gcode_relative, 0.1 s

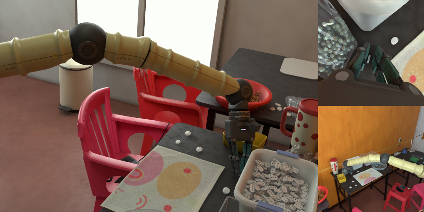R 991 -533 32, -10 -49 -87, -98 20 0, 19. Camera 319 -1402 764, 36 82 -45, 93 -37 7

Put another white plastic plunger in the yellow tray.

G91 G1 X0.2 Y-0.4 Z0.1 A0.0 B0.0 C0.0 S0.0
